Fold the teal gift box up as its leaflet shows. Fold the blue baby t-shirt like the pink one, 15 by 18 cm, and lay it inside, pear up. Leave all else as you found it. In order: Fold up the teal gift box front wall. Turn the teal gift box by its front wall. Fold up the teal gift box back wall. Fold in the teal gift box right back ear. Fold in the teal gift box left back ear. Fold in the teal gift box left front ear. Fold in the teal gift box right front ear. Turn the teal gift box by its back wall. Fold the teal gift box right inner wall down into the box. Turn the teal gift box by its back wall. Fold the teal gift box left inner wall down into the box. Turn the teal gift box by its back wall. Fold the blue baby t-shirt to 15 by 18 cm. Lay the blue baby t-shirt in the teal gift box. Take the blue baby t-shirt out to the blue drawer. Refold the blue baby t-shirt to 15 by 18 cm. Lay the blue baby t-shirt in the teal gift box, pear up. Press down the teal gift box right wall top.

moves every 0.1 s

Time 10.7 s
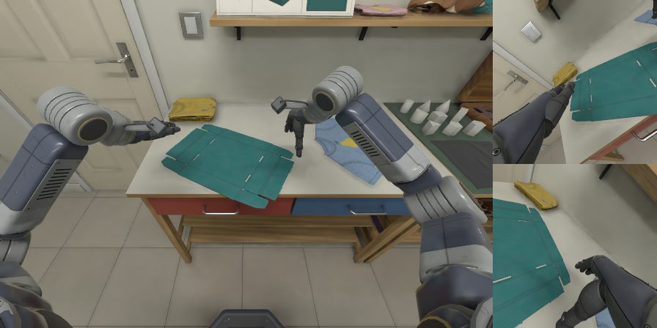C546 R535593364500600500489500599096t515488623i521606624m504606625r487607622l472604602e594580299 L442590343502600507493508401029t555396574i526357597m505347602r483355597l460377586e388587276 E500546

R480510509500494500500 L518520478504504499500e501519485
R479511509501493501500 L518520477504504500500
R479511510501493501500e489501506 L518521476504505500500
R479510510500493500500 L518522476504505499500
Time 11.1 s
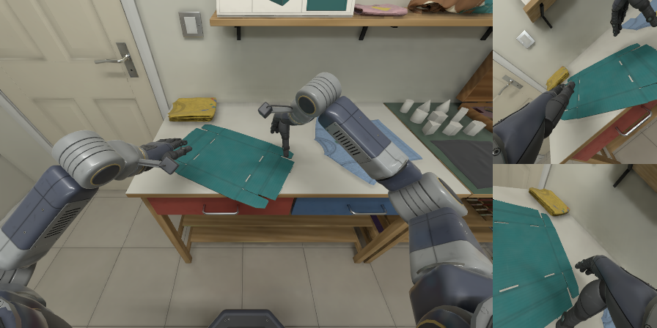C546 R525598369500600500479500598096t515488623i521606624m504606625r487607622l472604602e588581302 L450599333503599514486514402029t555396574i526357597m505347602r483355597l460377586e388596269 E500546

R479510510500493500500 L518522476504504499500
R478511511501493500500 L519522475504504499500
R478511511501493500500 L519522475504505499500
R478511510501493500500 L519522476505505499500e509523467
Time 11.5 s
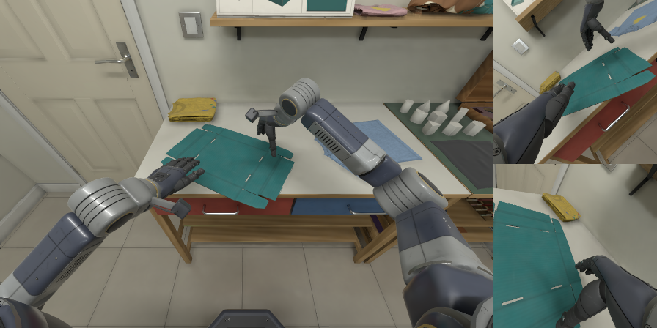C546 R516603374500600500468501595096t515488623i521606624m504606625r487607622l472604602e582582305 L459609323505598520480521404029t555396574i526357597m505347602r483355597l460377586e393608257 E500546

R478511510500493501500 L518522476505505500500e509518464
R479511510500493501500 L518523477504505500500e507513462
R479511510501493500500 L518523479504505499500e502505462
R479512510501493500500 L517524481504504499500e496497467
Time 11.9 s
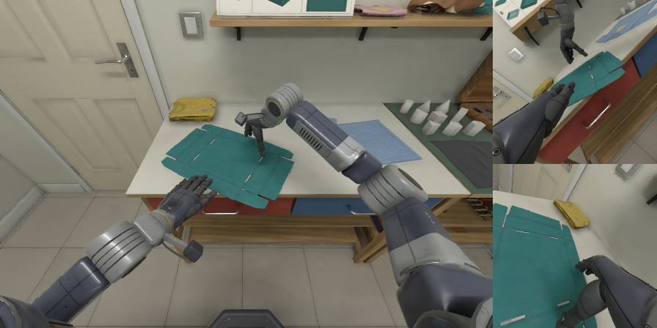C546 R506608379500600500458501591096t515488623i521606624m504606625r487607622l472604602e574582308 L466619314508596527474528408029t555396574i526357597m505347602r483355597l460377586e395614240 E500546

R480512509501493500500 L516526484504504499500e489488479
R482513508501494500500 L515528487503503499500e483482493
R484514507500495501500 L513530490502502499500e484483504
R486515506500495501500 L512529493502502499500e488487511
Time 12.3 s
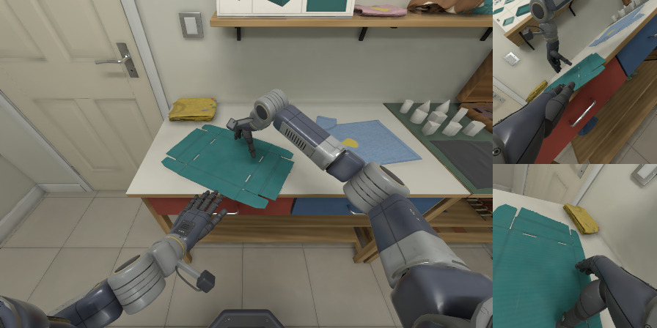C546 R498614383500600500449500586096t515488623i521606624m504606625r487607622l472604602e567583310 L473631309510594531470533410029t555396574i526357597m505347602r483355597l460377586e390608236 E500546

R487516504500495500500 L511529496502502499500e491491515
R488516503501496500500 L509528498503502499500e496494513
R489516503501497500500 L508527498e497496518
R491513502500497500500 L507521498502501500500e495490533
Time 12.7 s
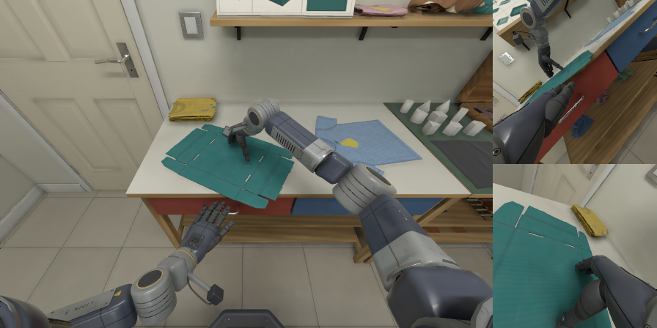C546 R492622386500600500444500583096t515488623i521606624m504606625r487607622l472604602e562584310 L477644308512593534469537412029t555396574i526357597m505347602r483355597l460377586e387605242 E500546

R496507501 L504510499e496490527
L501502500e499496511
hold
hold
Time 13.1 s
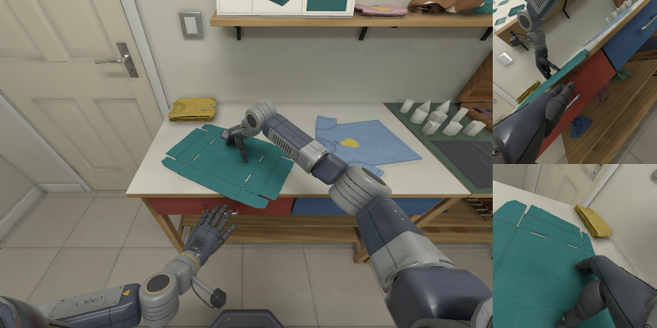C546 R491624386500600500443500582096t515488623i521606624m504607625r487607622l472604602e561585310 L478646308513593535468538413029t555396574i526357597m505347602r483355597l460377586e386602249 E500546

hold
hold
R501499499 L501499499
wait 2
L504499502
R501500498 L507499505
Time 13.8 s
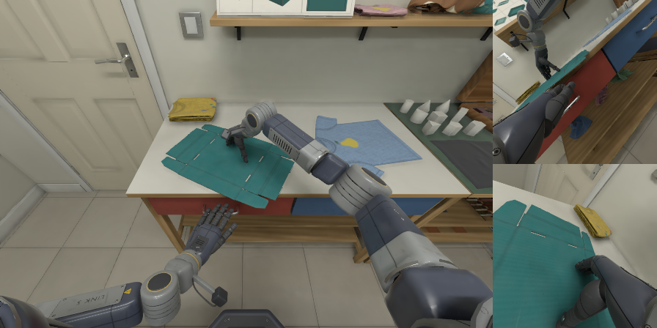C546 R491624386500600500443500582096t515488623i521606624m504607625r487607622l472604602e561585310 L479646309513593535468538413029t555396574i526357597m505347602r483355597l460377586e387603249 E500546

R501501499 L508499506
R501502499 L508499506500500500500
L508499506
R501503499 L507499506
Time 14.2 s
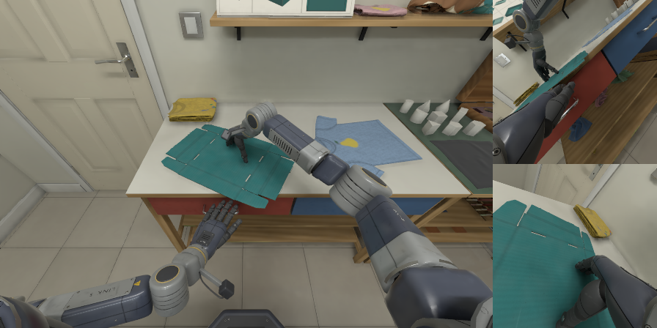C546 R491624386500600500443499582096t515488623i521606624m504607625r487607622l472604602e561585310 L482646312513593535468537413029t555396574i526357597m505347602r483355597l460377586e390606252 E500546

L504499504
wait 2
L500500499
hold
R501504499m499500501 L501497501
